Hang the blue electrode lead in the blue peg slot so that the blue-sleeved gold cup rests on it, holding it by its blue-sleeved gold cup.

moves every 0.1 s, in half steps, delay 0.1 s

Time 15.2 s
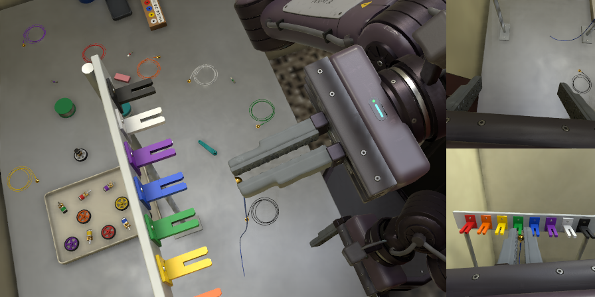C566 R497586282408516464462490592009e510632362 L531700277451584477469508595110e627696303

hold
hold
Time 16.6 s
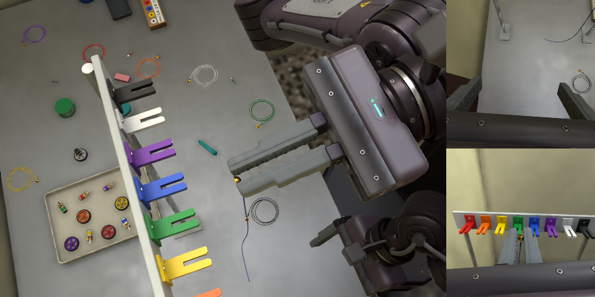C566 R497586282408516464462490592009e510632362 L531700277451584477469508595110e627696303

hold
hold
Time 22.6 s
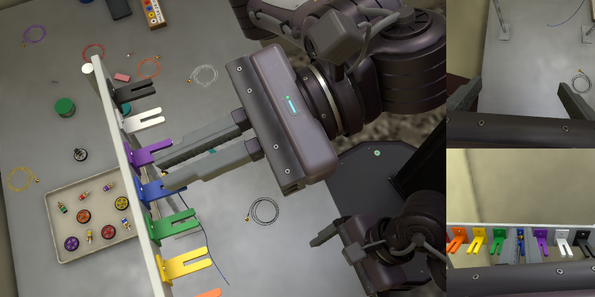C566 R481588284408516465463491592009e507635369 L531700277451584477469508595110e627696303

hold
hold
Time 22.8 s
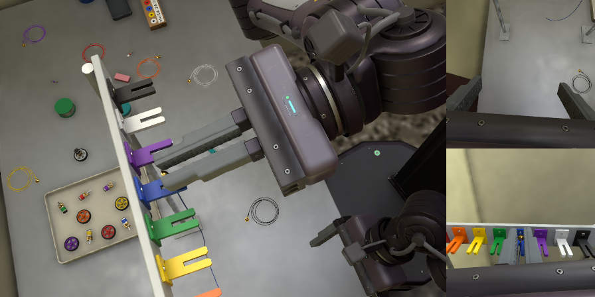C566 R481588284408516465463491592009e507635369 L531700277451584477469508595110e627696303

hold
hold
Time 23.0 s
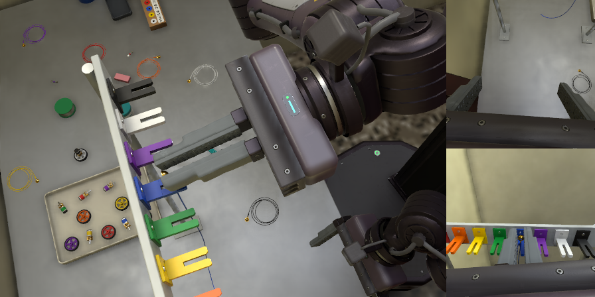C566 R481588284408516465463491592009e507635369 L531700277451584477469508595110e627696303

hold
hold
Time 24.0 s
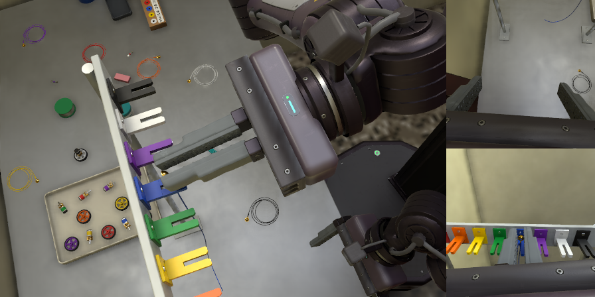C566 R481588284408516465463491592009e507635369 L531700277451584477469508595110e627696303

hold
hold
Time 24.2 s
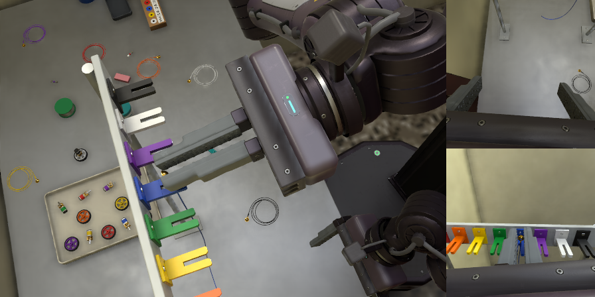C566 R481588284408516465463491592009e507635369 L531700277451584477469508595110e627696303

hold
hold
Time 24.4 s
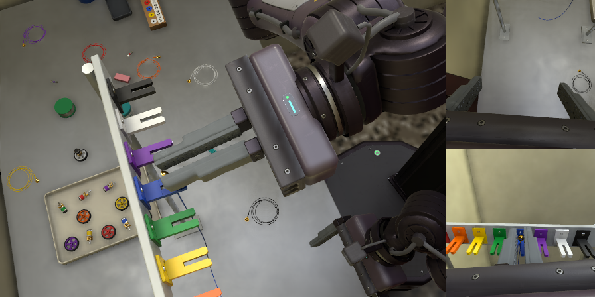C566 R481588284408516465463491592009e507635369 L531700277451584477469508595110e627696303

hold
hold
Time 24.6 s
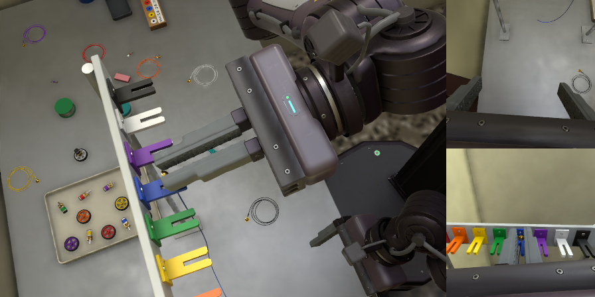C566 R481588284408516465463491592009e507635369 L531700277451584477469508595110e627696303

hold
hold
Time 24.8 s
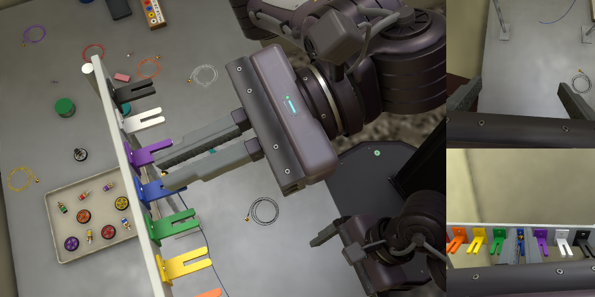C566 R481588284408516465463491592009e507635369 L531700277451584477469508595110e627696303

hold
R502498501
R500498500
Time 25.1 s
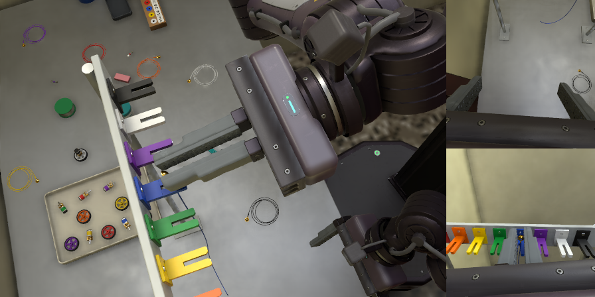C566 R481588284408516465463491592009e507635369 L531700277451584477469508595110e627696303

R501502498
R502506501
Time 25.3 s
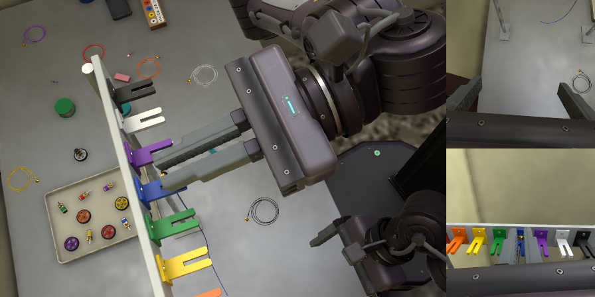C566 R481588284408516465463491592009e507635369 L531700277451584477469508595110e627696303

R502508501
R502508501
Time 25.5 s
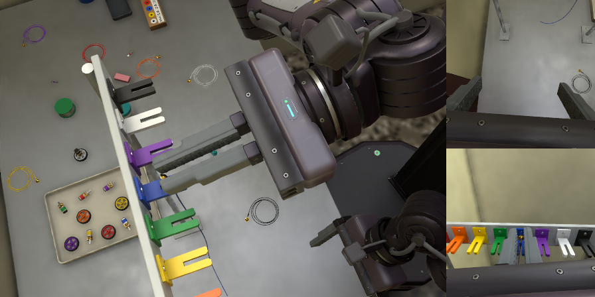C566 R481589284408516465463491592009e507635370 L531700277451584477469508595110e627696303

R504508502
R504506502
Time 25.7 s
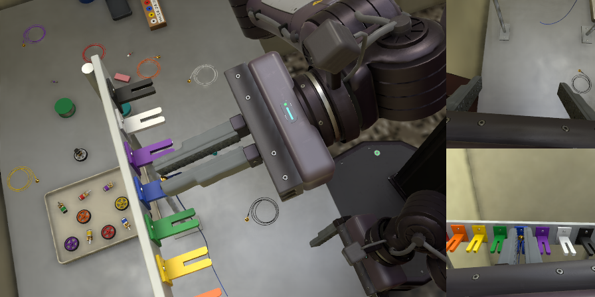C566 R481590283408516465463491592009e507635370 L531700277451584477469508595110e627696303

hold
R502502501
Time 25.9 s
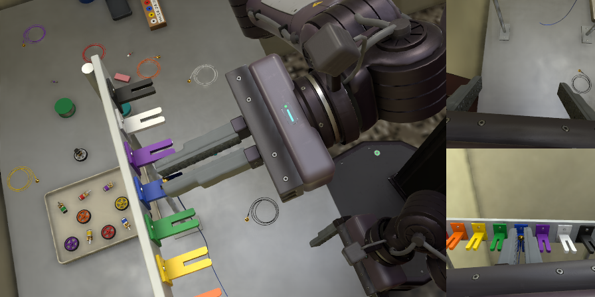C566 R481591283408516465463491592009e507636371 L531700277451584477469508595110e627696303

hold
hold
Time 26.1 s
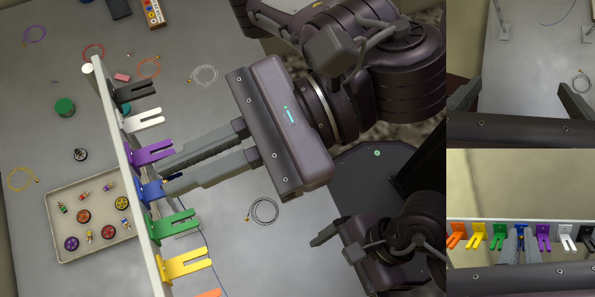C566 R481591283408516464463491592009e507636371 L531700277451584477469508595110e627696303

R503498504
hold
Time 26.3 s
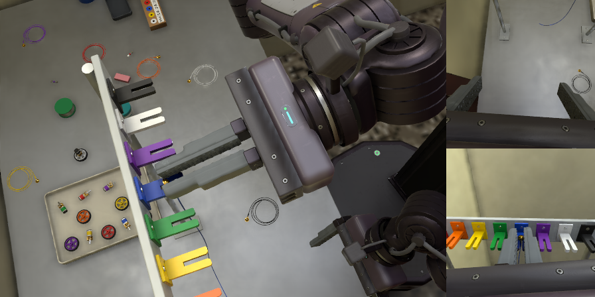C566 R481591283408516464463491592009e507636371 L531700277451584477469508595110e627696303

hold
hold
R502498501500502500513
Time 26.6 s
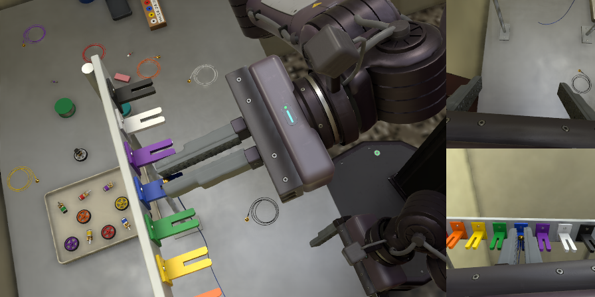C566 R481591283408516465463491592009e507636371 L531700277451584477469508595110e627696303

hold
hold
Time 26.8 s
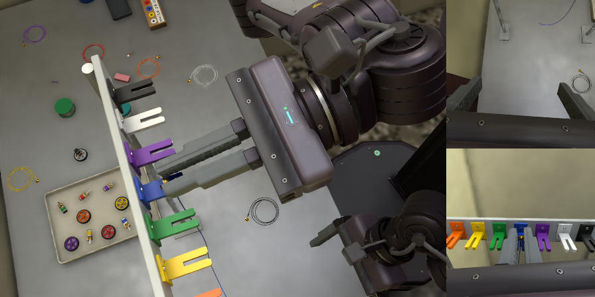C566 R481591283408516465464491593009e507635371 L531700277451584477469508595110e627696303

hold
hold
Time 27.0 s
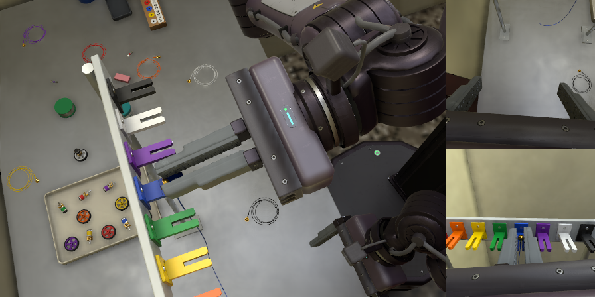C566 R481591283408516465464491593016e507635370 L531700277451584477469508595110e627696303

hold
R505498503
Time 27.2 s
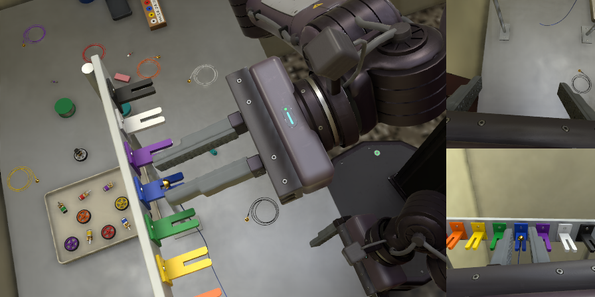C566 R481591283408516465464491593022e507635370 L531700277451584477469508595110e627696303

R514496507
R528494512500500500540
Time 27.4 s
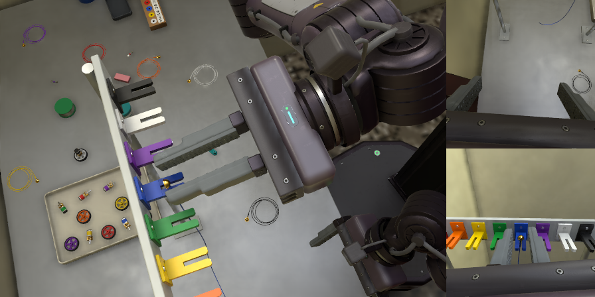C566 R482591284408516465464491593022e507635370 L531700277451584477469508595110e627696303

R544492515500500500540
R555488519500500500534
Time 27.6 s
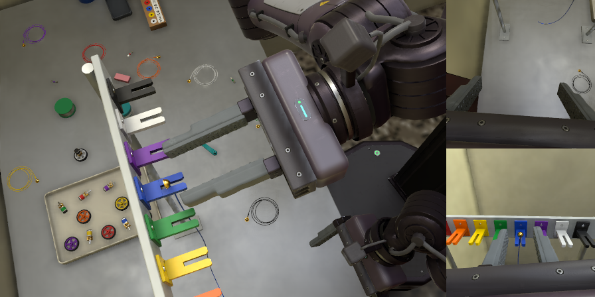C566 R486590285408516465464491593050e507636369 L531700277451584477469508595110e627696303

R559486521
R556488521
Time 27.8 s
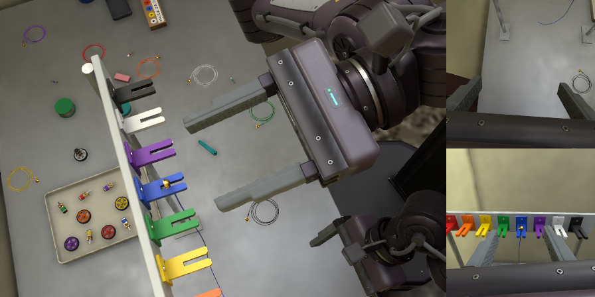C566 R493589287408516465463491593070e508635367 L531700277451584477469508595110e627696303

R547490517e509502482
R532492512
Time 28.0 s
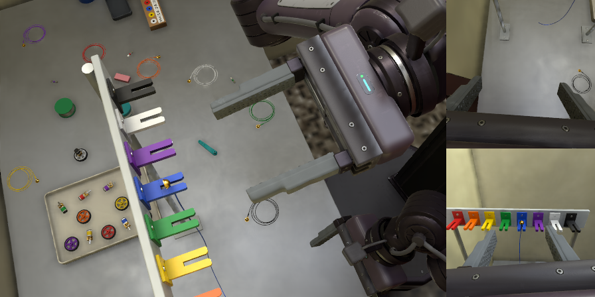C566 R497588289408516465463491593070e508635367 L531700277451584477469508595110e627696303

R517494506
hold
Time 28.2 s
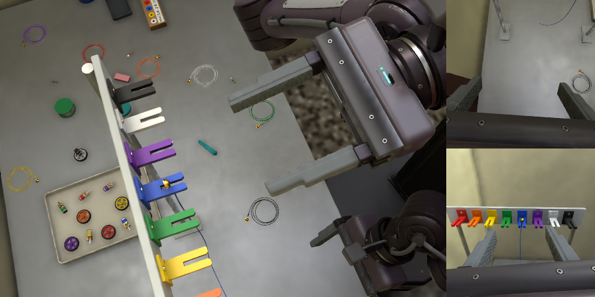C566 R500587290408516465463491593070e509635365 L531700277451584477469508595110e627696303

hold
hold
R503500504
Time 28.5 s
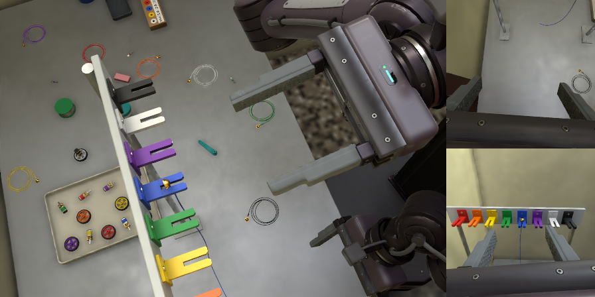C566 R500587290408516465464491593070e510635364 L531700277451584477469508595110e627696303

hold
hold
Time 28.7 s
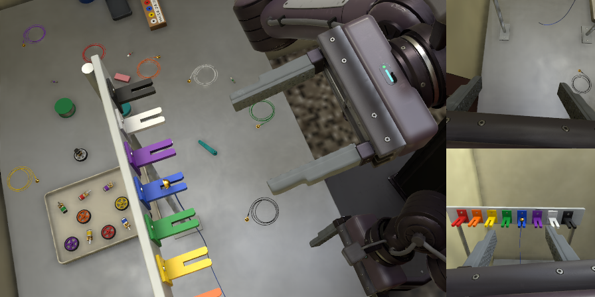C566 R500587290408516465464491593070e510635364 L531700277451584477469508595110e627696303

hold
hold
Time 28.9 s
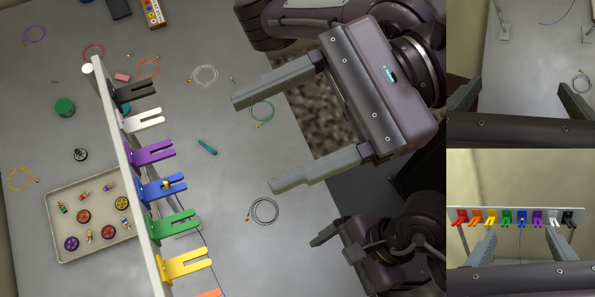C566 R500587290408516465464491593070e510635364 L531700277451584477469508595110e627696303

hold
hold
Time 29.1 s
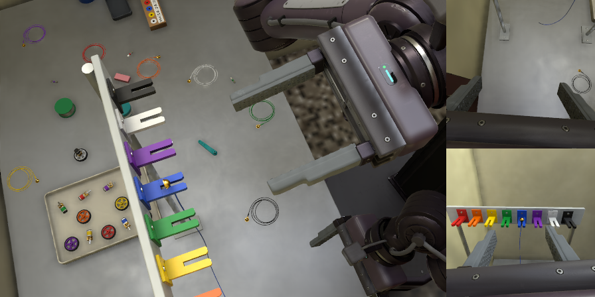C566 R500587290408516465464491593070e510635364 L531700277451584477469508595110e627696303

hold
hold
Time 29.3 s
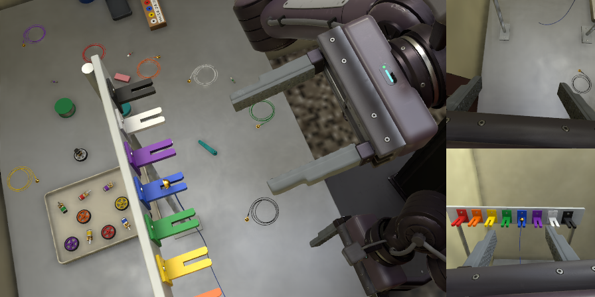C566 R500587290408516465464491593070e510635364 L531700277451584477469508595110e627696303

done
